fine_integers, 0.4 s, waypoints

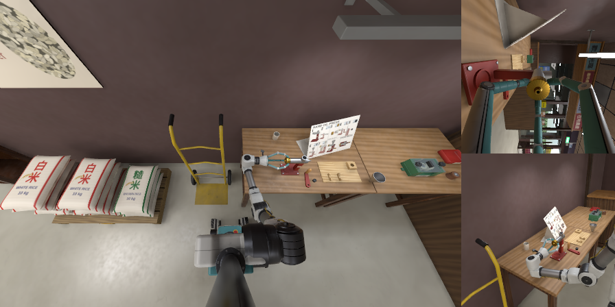R 522 -434 165, -4 -100 0, -48 2 88, 42, tips 0 -27 198, 24 14 199, -24 14 199. Base. Camera 44 -9 1166, 48 -2 -87, -4 -100 0
52184,-43405,16491,15251,-4213,3567,4204,0,-2724,19799,2358,1417,19864,-2395,1353,19851,0,0,0

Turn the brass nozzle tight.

52196,-43403,16535,13856,-8596,7992,4228,0,-2858,19823,2483,1472,19875,-2516,1375,19865,5,-15,1
